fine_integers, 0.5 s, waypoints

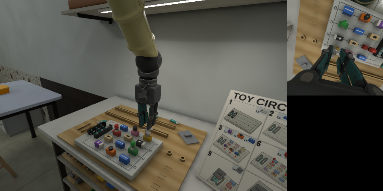R 697 -554 919, -1 0 -100, 42 91 0, 22. Camera 197 -602 1213, 93 12 -35, 13 -99 1
69712,-55445,91896,-6804,-30608,51,2163

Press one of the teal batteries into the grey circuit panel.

78811,-38247,90198,-12629,-26102,-1631,3362
